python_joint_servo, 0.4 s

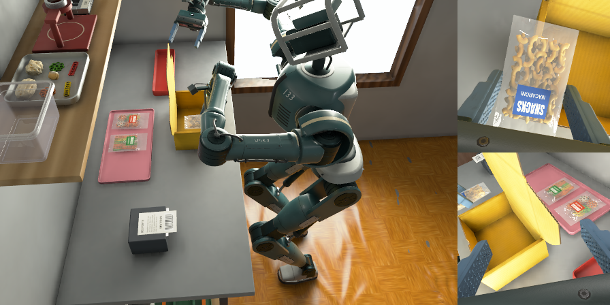R joints 72 89 -59 94 -35 70 -64, 447 -367 251, 38 80 -46, 91 -42 1, 97. L joints 97 8 -85 110 -101 98 101, 384 -43 144, 34 1 -94, 1 -100 0, 66. Torso joints 304. Base. Camera 373 991 1117, -5 -67 -74, -100 7 0
right.servo_j([1.251, 1.552, -1.033, 1.636, -0.609, 1.229, -1.121])
right.gripper.move(0.097)
left.servo_j([1.693, 0.141, -1.482, 1.916, -1.762, 1.705, 1.765])
left.gripper.move(0.066)
torso.move(0.304)
base.move(0.000, 0.000, 0.000)

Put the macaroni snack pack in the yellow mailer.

right.gripper.move(0.096)
left.servo_j([1.692, -0.134, -1.510, 1.575, -1.797, 1.663, 1.699])
left.gripper.move(0.063)
